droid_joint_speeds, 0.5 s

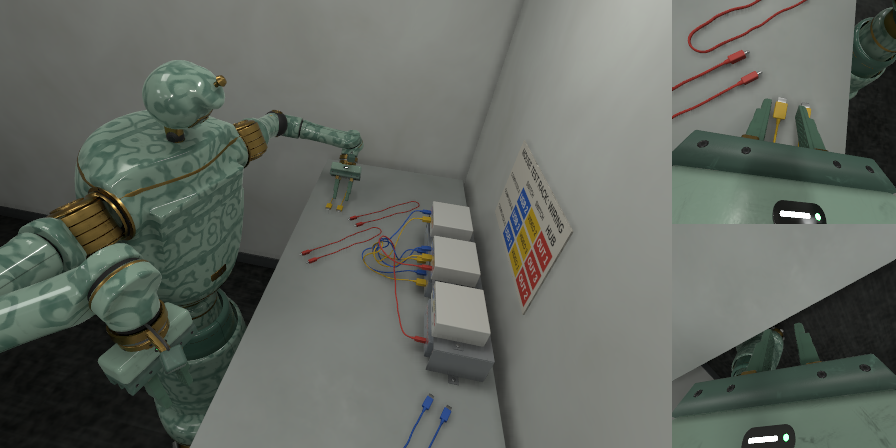R joints 129 77 -96 120 141 -121 86, 423 -363 252, 17 0 -98, 0 -100 0, 30. L joints 126 117 -123 93 150 -105 -66, 272 528 52, 15 -60 -78, -97 -25 1, 35. Torso joints 271. Base. Camera 736 -525 793, -33 73 -60, 89 46 7

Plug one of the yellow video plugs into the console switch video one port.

[0.00, 0.00, 0.00, 0.00, 0.00, 0.00, 0.00, 0.73, 0.08, -0.01, -0.21, -0.07, -0.11, 0.16, -0.17, 0.68, 0.000, 0.000, 0.000, 0.000]
